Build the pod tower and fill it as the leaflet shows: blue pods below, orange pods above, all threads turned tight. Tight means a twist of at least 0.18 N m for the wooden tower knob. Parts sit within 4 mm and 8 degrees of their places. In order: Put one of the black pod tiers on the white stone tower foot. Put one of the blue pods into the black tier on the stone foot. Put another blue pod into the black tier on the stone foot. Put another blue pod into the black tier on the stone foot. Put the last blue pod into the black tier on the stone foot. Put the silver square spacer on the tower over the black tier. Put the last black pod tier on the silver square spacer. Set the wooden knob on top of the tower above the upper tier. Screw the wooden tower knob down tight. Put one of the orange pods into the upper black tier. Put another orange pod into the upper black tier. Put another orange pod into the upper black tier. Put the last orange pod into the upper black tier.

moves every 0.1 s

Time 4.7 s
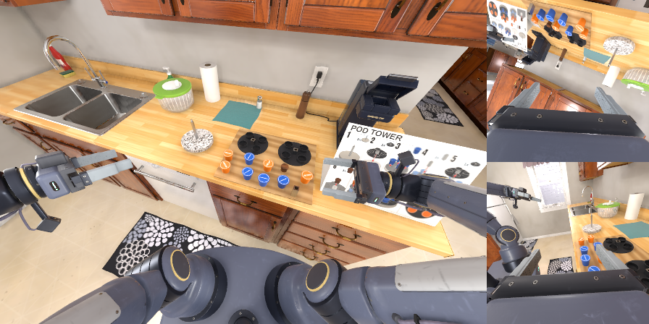C550 R557598319407518533534507594110e581536249 L425576315564531571423534554110e443539222

hold
L500501500
L500505502499501502500
L500512505497503506500
L500521508495505511500
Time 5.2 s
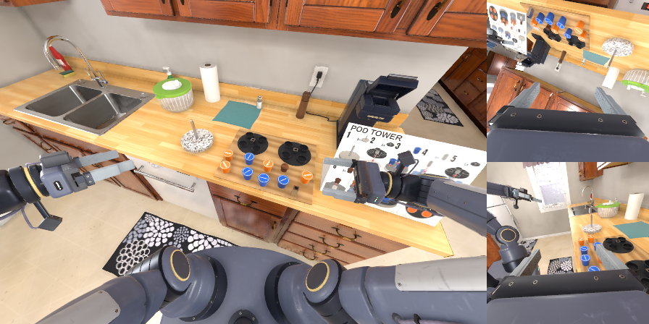C550 R557598319407518533534507594110e581536250 L425577316564533570423533555110e442539224

L499529510493508515500
L498535512492511519500
L496541514492514523500
L494546515492517527500
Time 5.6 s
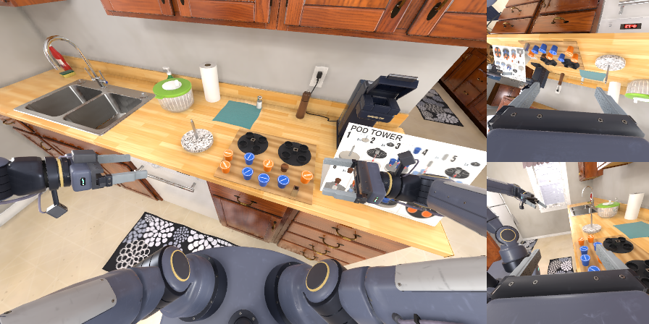C550 R557598319407518533534507594110e581536250 L424593321561558554426518564110e436536232

L492547517493521530500
L489548520495526533500
L487546524497531535500
L487542530500535536500
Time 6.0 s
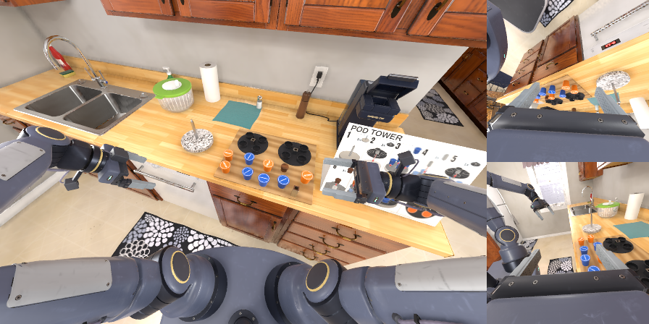C550 R557598319407518533534507594110e581536249 L421610328546583532445498584110e427535247

R500499499 L489537538503539535500
L493532545505541533500
L500527553508544532500
L510522559510546529500
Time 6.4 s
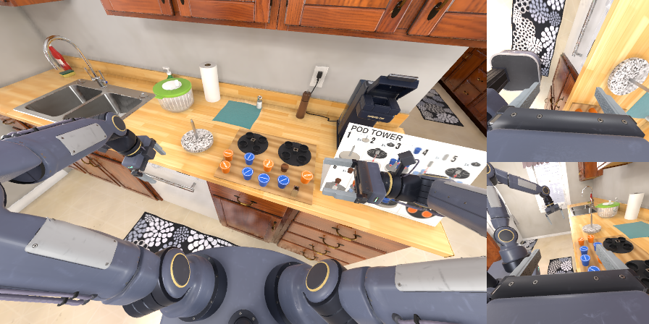C550 R557598319407518533534507594110e581536249 L417627348510598519515480597110e420537266

L522518564512548527500
L533514563513547523500e497514546
L544510560514545520500e498515543
L552508556515543517500e501516541
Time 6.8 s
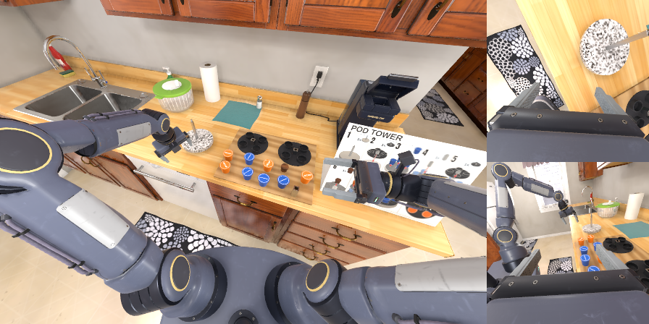C550 R557598319407518533534507594110e581536249 L430634375495594535579483559110e418543286

L557506549515540514500e505516537
L559504541514537512500e506516533
L557502532512532510500e507515528
L551501523511527507500e507512523
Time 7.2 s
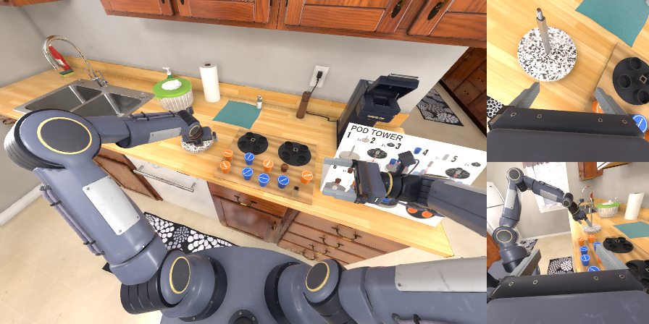C551 R557598319407518533534507594110e580536249 L454636393502585553600493506110e421549301

L543500516509522505500e506510518
L532499510507516503500e504508513
L522499506505511502500e503506509
L511499503503506501500
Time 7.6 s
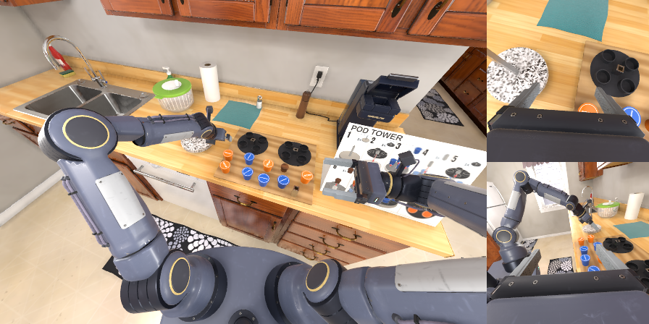C551 R557598319407518533534507594110e580536249 L468637399512579560598500481110e423553307

hold
hold
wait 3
L499499498
hold
